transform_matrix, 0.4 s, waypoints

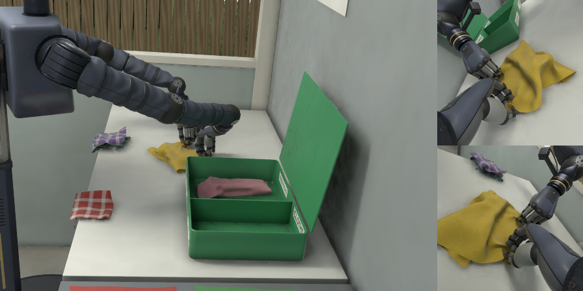R 618 -28 16, 0 0 -100, -13 99 0, 10, tips 15 39 125, 21 68 126, 4 60 126, -13 49 122, -27 51 109. L 603 114 15, 1 0 -100, -6 100 0, 12, tips 15 -36 125, 21 -69 126, 4 -56 125, -13 -50 122, -27 -51 109. Base. Camera -294 -1586 832, 49 78 -39, 86 -50 8
right matrix: -0.991 -0.133 0.004 0.618 -0.133 0.991 0.000 -0.028 -0.004 0.000 -1.000 0.016; gripper: 0.010; thumb: 0.015 0.039 0.125; index: 0.021 0.068 0.126; middle: 0.004 0.060 0.126; ring: -0.013 0.049 0.122; little: -0.027 0.051 0.109
left matrix: -0.998 -0.061 0.005 0.603 -0.061 0.998 0.005 0.114 -0.005 0.004 -1.000 0.015; gripper: 0.012; thumb: 0.015 -0.036 0.125; index: 0.021 -0.069 0.126; middle: 0.004 -0.056 0.125; ring: -0.013 -0.050 0.122; little: -0.027 -0.051 0.109
base: 0.000 0.000 0.000

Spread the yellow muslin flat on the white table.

right matrix: -0.991 -0.132 0.001 0.618 -0.132 0.991 -0.002 -0.028 -0.001 -0.002 -1.000 0.013; gripper: 0.001; thumb: 0.015 0.047 0.124; index: 0.021 0.068 0.125; middle: 0.004 0.058 0.125; little: -0.027 0.050 0.109
left matrix: -0.998 -0.061 0.004 0.604 -0.061 0.998 0.008 0.115 -0.004 0.008 -1.000 0.013; gripper: 0.004; thumb: 0.015 -0.044 0.124; index: 0.021 -0.068 0.125; ring: -0.013 -0.048 0.122; little: -0.027 -0.049 0.109
